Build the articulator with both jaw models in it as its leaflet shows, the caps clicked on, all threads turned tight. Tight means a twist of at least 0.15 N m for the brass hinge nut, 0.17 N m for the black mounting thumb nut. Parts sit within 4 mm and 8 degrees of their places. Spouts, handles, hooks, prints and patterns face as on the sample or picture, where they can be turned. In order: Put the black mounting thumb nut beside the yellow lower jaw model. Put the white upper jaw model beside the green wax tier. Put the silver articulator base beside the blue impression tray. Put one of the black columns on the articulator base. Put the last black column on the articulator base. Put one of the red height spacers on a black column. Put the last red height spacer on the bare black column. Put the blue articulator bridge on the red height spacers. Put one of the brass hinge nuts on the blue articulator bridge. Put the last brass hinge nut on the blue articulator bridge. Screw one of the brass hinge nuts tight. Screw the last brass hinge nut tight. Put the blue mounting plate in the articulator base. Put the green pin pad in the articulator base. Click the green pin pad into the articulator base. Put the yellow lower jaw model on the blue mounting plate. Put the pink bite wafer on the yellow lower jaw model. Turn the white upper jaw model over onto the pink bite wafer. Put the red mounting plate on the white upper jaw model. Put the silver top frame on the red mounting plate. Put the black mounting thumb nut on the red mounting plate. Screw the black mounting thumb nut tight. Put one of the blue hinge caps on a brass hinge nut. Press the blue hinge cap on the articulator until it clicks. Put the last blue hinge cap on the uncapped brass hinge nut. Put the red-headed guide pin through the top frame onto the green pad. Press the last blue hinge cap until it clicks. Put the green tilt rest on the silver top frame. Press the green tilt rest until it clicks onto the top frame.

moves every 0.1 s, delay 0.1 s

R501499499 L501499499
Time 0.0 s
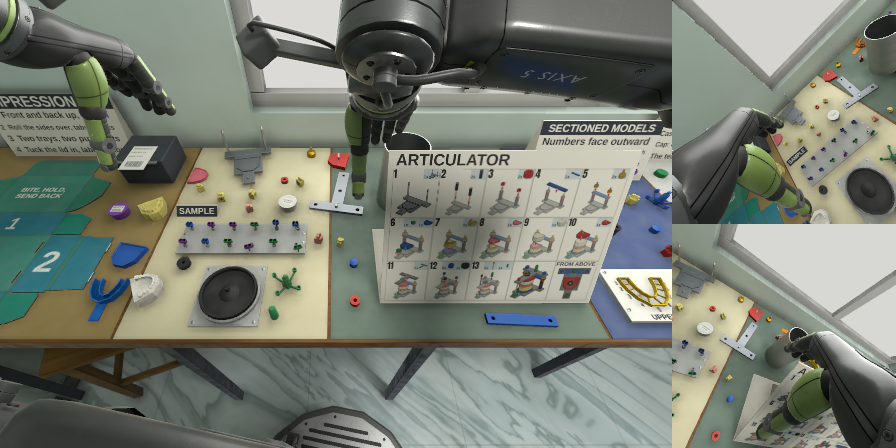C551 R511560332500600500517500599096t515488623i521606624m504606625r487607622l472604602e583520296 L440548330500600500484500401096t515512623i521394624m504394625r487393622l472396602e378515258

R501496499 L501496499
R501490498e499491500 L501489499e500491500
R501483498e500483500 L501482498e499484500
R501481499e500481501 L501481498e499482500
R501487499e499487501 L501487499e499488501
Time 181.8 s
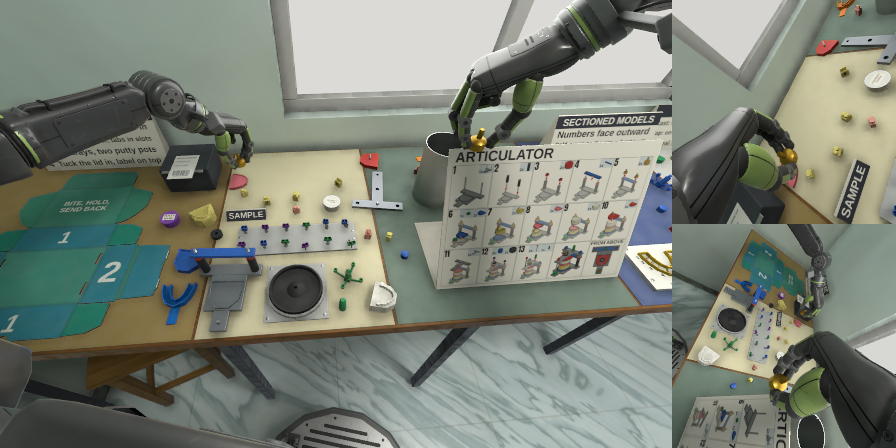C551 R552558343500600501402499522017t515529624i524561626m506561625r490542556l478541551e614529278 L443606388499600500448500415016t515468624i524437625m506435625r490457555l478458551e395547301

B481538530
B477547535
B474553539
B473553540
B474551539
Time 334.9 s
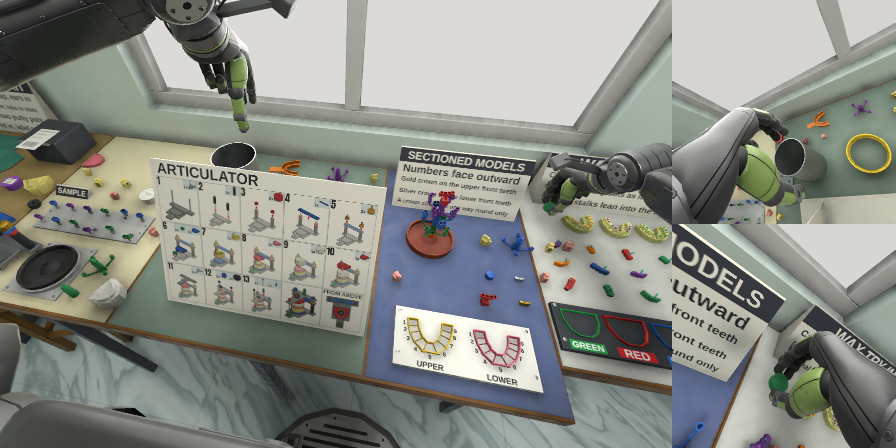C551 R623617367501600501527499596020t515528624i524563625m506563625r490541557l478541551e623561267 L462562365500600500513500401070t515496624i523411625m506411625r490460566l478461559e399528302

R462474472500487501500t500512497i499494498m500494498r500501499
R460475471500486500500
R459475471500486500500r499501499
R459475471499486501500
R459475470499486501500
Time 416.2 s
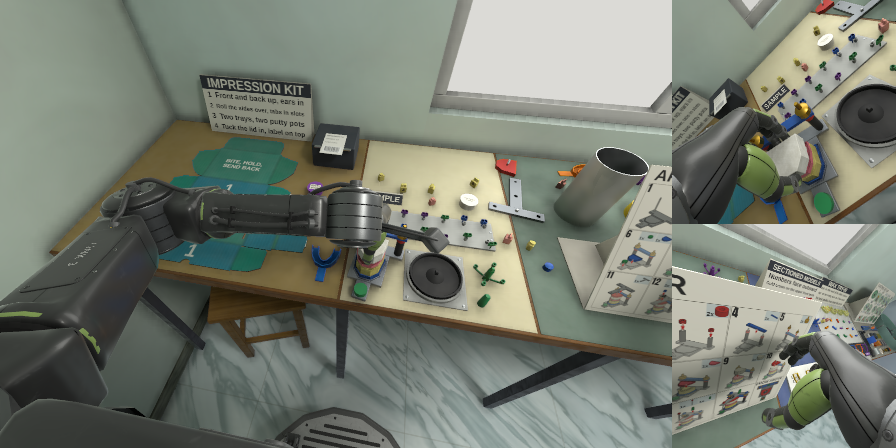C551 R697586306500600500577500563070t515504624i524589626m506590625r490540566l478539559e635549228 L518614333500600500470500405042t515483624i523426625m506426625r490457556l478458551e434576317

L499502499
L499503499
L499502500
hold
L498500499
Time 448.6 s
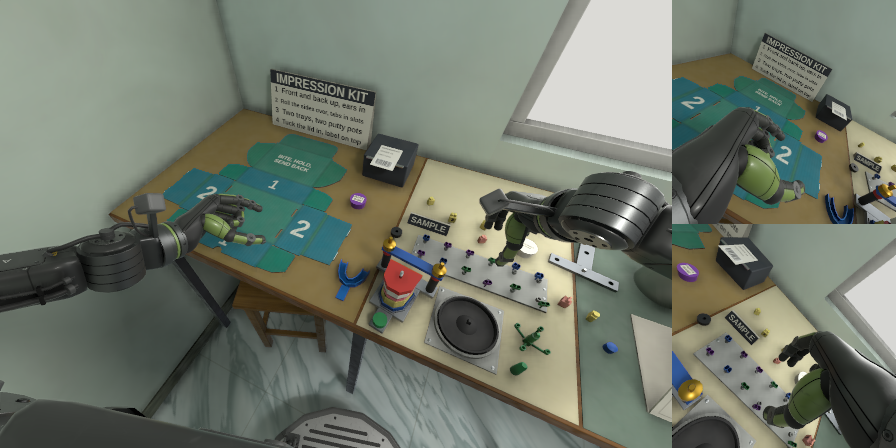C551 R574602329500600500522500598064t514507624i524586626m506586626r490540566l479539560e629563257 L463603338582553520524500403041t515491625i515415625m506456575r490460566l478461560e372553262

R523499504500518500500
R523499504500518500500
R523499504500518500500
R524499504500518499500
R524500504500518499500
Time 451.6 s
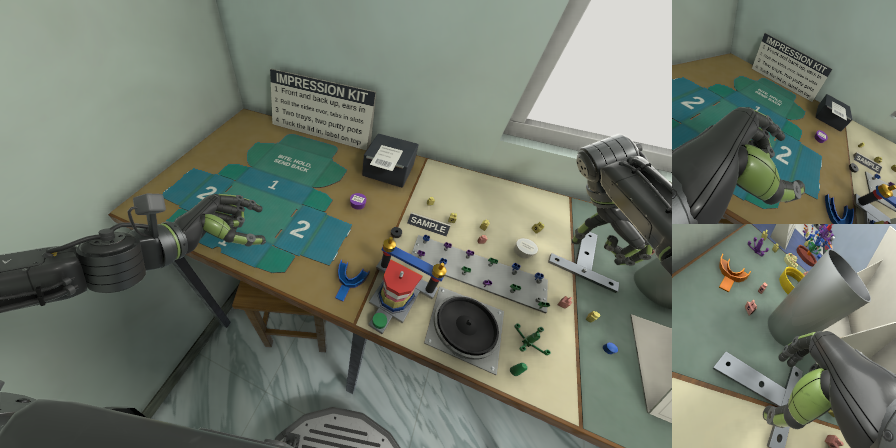C551 R640624342501600500583499444064t514507624i524586626m506586626r490540566l479539560e611571280 L463603338582553520524500403041t515491625i515415625m506456575r490460566l478461560e372553262

hold
hold
hold
R499499499
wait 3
Ri499501500m500499500
Rt501496501i498506501m499488496
Rt501489500i495513500m499466479
Rt501484499i494516499m500461461
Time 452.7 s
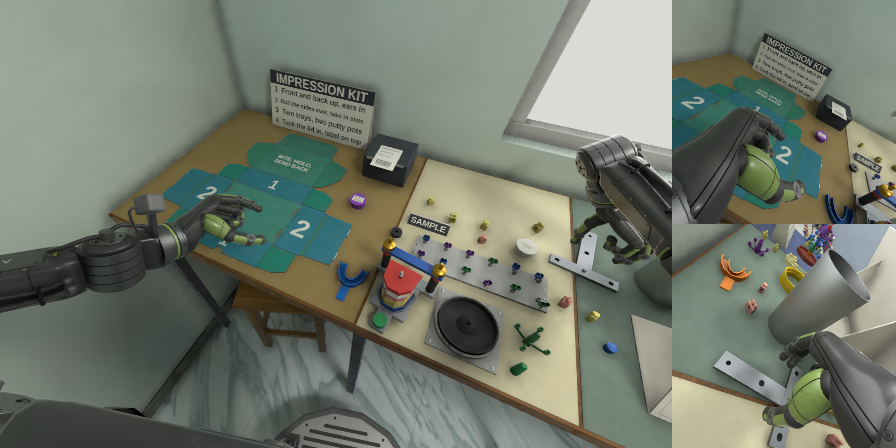C551 R640624342501600500583499445064t515503625i522593626m506572620r490540566l479539560e611571280 L463603338582553520524500403041t515491625i515415625m506456575r490460566l478461560e372553262

Rt500485498i493513497m500472459
Rm501489473
Ri498502499
Rm500499494
Rm500500495
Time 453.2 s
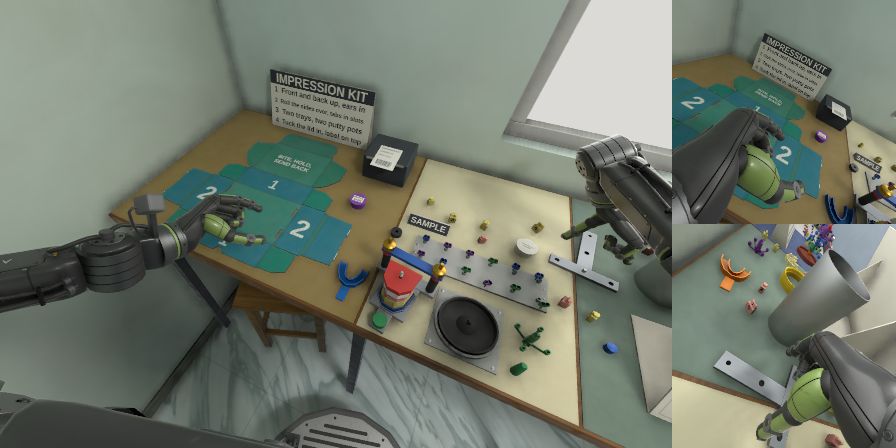C551 R640624342501600500583499445070t515488623i515603625m506543578r490540566l479539560e611571280 L463603338582553520524500403041t515491625i515415625m506456575r490460566l478461560e372553262

Rt500511502i500488501
Ri500488501
Rt500513501i500488499
Rt500510497i500491490
Rt500509493i500488483
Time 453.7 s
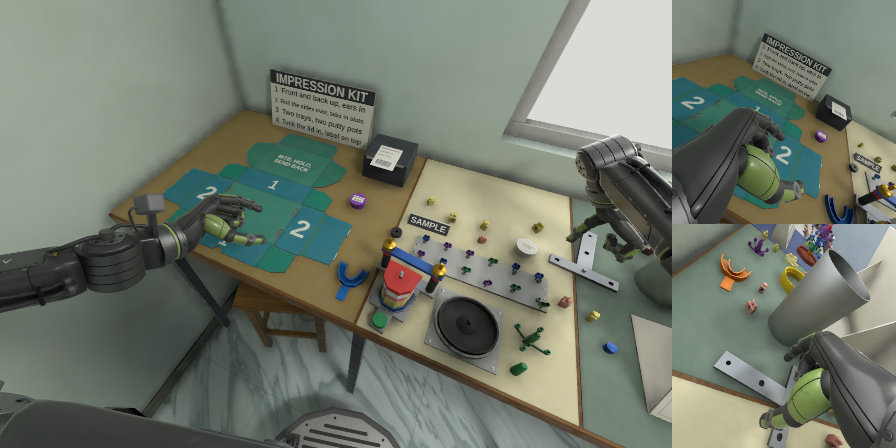C551 R640624342501600500583499445048t515502625i515588623m506544574r490540566l479539560e611571280 L463603338582553520524500403041t515491625i515415625m506456575r490460566l478461560e372553262

Rt500510486i501489484
Rt501510485i501492491
Rt501510488i501497497
Rt500505494i500498500
Rt500503498i500499500
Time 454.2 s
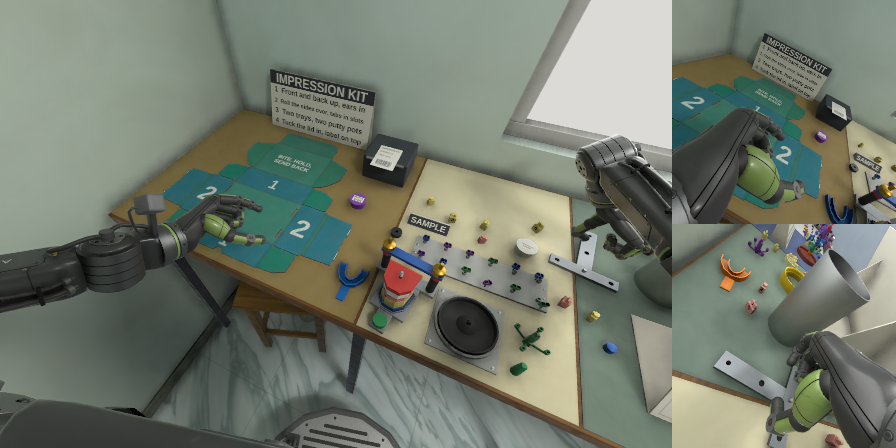C551 R640624342501600500583499445028t516517608i516575608m506544574r490540566l479539560e611571280 L463603338582553520524500403041t515491625i515415625m506456575r490460566l478461560e372553262

hold
Rt500501500
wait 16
R499501498
R499504497
R498508497
R498512497501501501500e499503500
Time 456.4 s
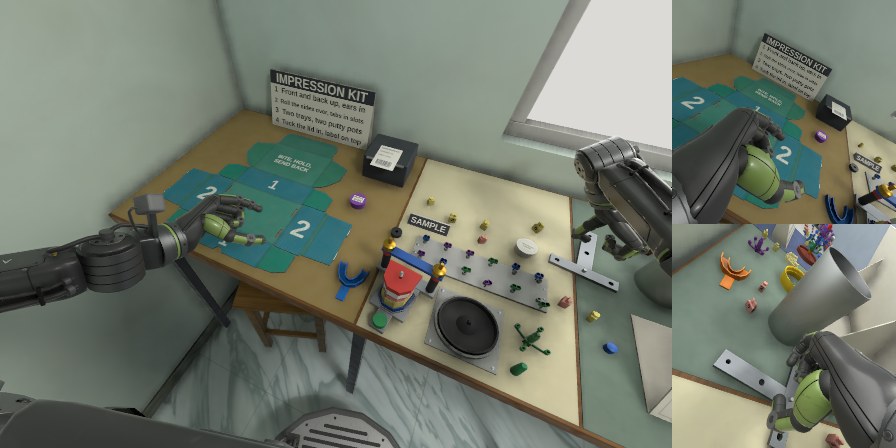C551 R640625341501600500583499445025t516519607i516575608m506544574r490540566l479539560e611572279 L463603338582553520524500403041t515491625i515415625m506456575r490460566l478461560e372553262

R498515497e499503500
R500516498
R499515499
R500511499
R500507499
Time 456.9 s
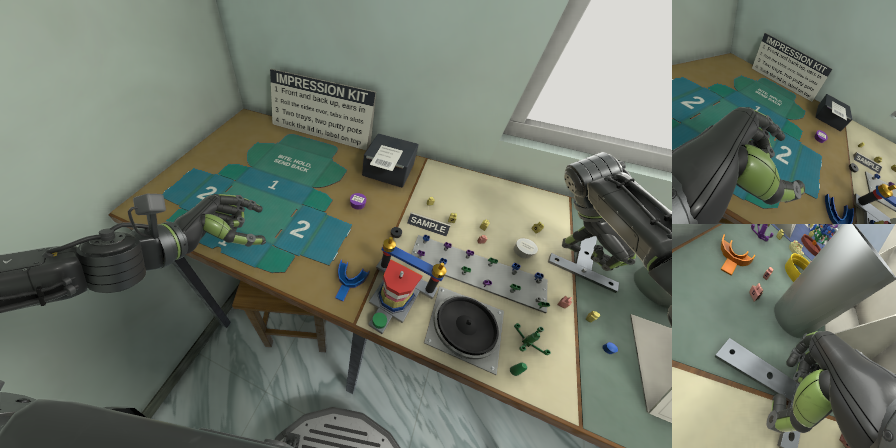C551 R639633341500600500583500444025t516519607i516575608m506544574r490540566l479539560e610575279 L463603338582553520524500403041t515491625i515415625m506456575r490460566l478461560e372553262

R500504499
hold
R500500499
Rt501504500i501495500
hold
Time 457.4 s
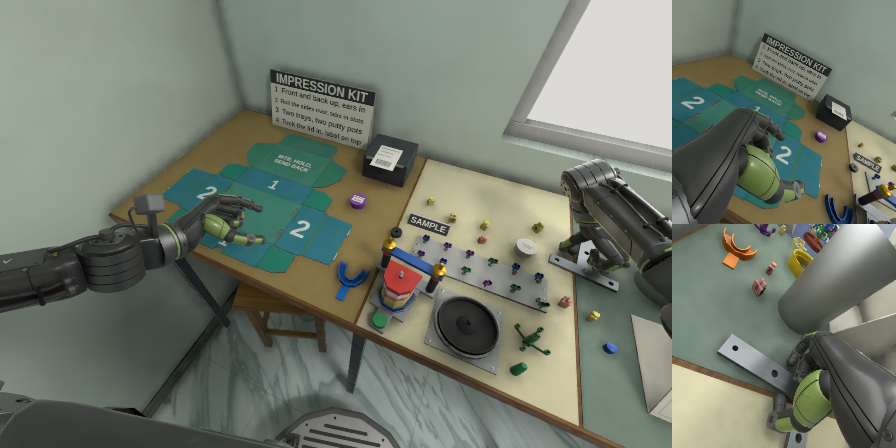C551 R639636341500600500583500444025t516519607i516575608m506544574r490540566l479539560e609576279 L463603338582553520524500403041t515491625i515415625m506456575r490460566l478461560e372553262

Ri501495500
Rt500502500i500495500
Ri500495500
Rt500503500i500495500
Rt500504500i500497500
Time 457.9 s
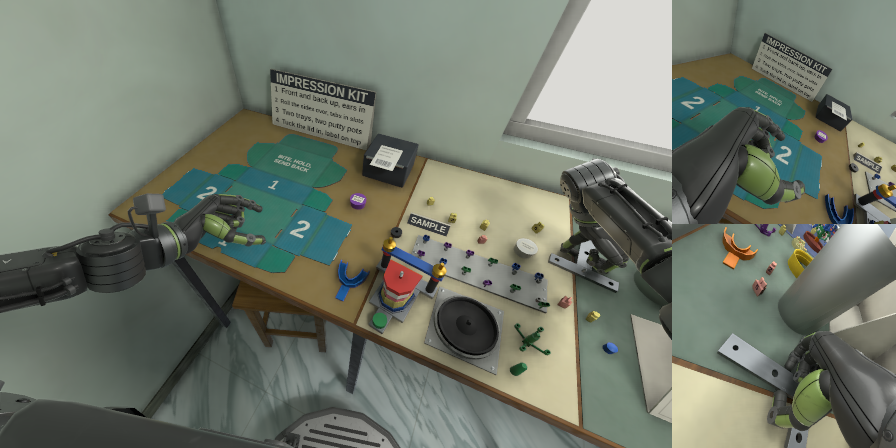C551 R639636341500600500583500444016t517524607i517567608m506543574r490540566l479539560e609576280 L463603338582553520524500403041t515491625i515415625m506456575r490460566l478461560e372553262

Rt501504500i500501500
Rt501502498i501496498r500500499l500500499
Rt501506497i502491496m500500497r500500497l501500497
Rt500509496i502487494
Ri502489495m500500497r500500497
Rt500511496i502488495m500500497r500500497l501500497
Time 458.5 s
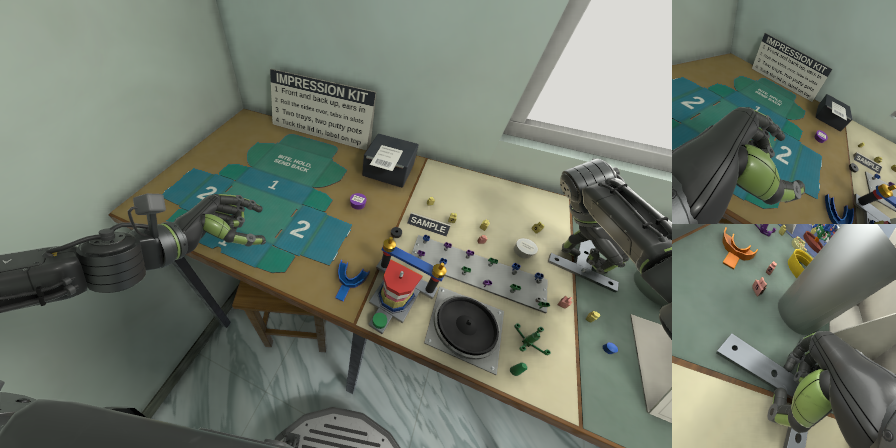C551 R639636341500600500583500444013t517526606i518565608m506543571r490540564l479539557e609576280 L463603338582553520524500403041t515491625i515415625m506456575r490460566l478461560e372553262

Rm500500497
Rm500500497r500500497
R500499499i502487494m500500497r500500497l500500498
R500494499
R500488499m500500497r500501497l500501498
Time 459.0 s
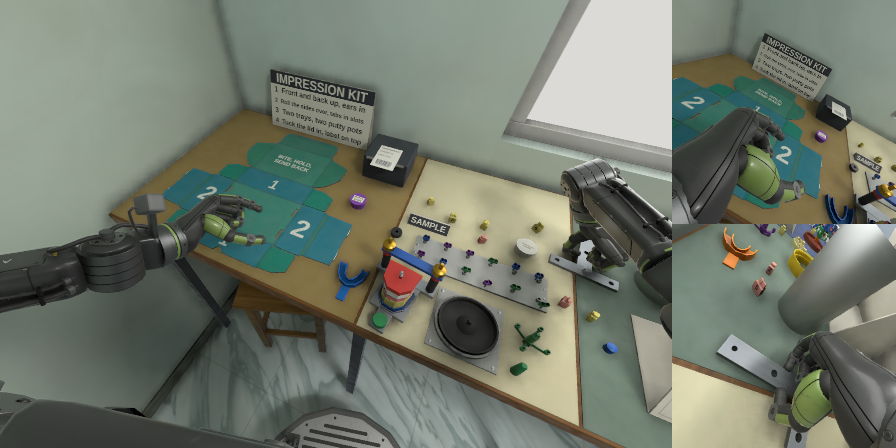C551 R639636341500600500583500444013t517526607i518565608m506544567r490540560l479539554e609576280 L463603338582553520524500403041t515491625i515415625m506456575r490460566l478461560e372553262

R500478499
R498471498500498500500m500500497l500501499
R493472498500494500500
R488479498500491500500m500501498r499501499l500501499
R483486498500487500500
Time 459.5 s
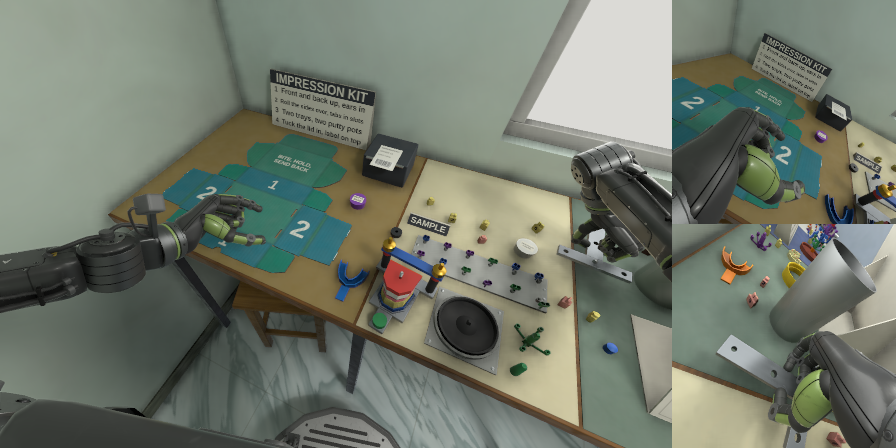C551 R637625340500600500586500449013t517526607i518565608m506544563r491540557l479540552e614572276 L463603338582553520524500403041t515491625i515415625m506456575r490460566l478461560e371553262

R479491498500483500500
R477493498500481500500r500502499l500501499
R478493498500481500500
R478494499500481500500e508496491
R477494499500481500500
